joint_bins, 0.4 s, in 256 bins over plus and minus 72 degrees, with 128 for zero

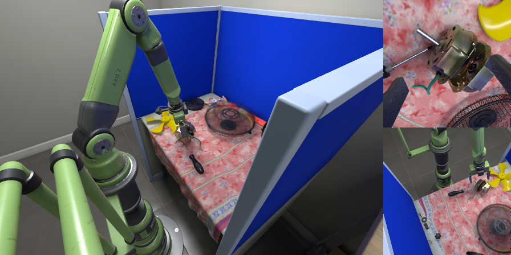R joints -19 31 129 23 8 10, 346 130 125, 21 12 -97, 28 94 18, 104. Camera 47 -410 646, 42 63 -65, 83 -56 0

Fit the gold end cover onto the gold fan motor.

145 138 100 124 172 131 255
